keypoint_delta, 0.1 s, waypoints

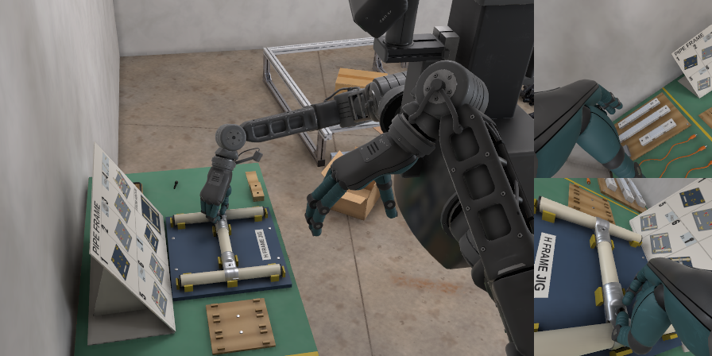R -104 1050 1295, 0 100 1, -39 1 -92, 4, tips 17 33 106, 18 61 108, 6 43 73, -10 40 66. L 137 552 696, 0 100 0, 99 0 17, 96, tips 15 12 123, 21 -106 124, 4 -106 125, -13 -107 122. Base. Camera 1848, 1 58 82, 100 -2 0

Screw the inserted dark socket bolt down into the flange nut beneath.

R501502499500500497503500505t500505500i500495500m500500501r500500500 L500500500501499499501500499 B500500500
